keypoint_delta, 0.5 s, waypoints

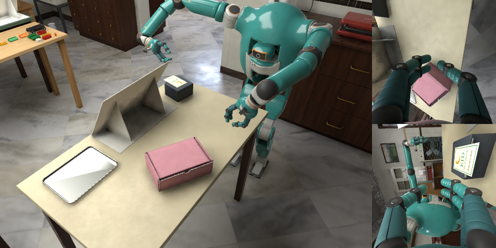R -95 715 1446, 69 14 -71, -9 99 11, 27, tips 0 -23 145, 12 22 146, -12 22 147. L 195 729 887, -37 87 34, 65 50 -57, 11, tips 0 15 146, 12 -14 147, -12 -13 147. Base. Camera 897, 0 64 77, 100 -1 0

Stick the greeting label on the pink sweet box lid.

R469573481502494500502503501t500500500i500500500m500500500 L500500500502503497497498502t500500500i500500500m500500500
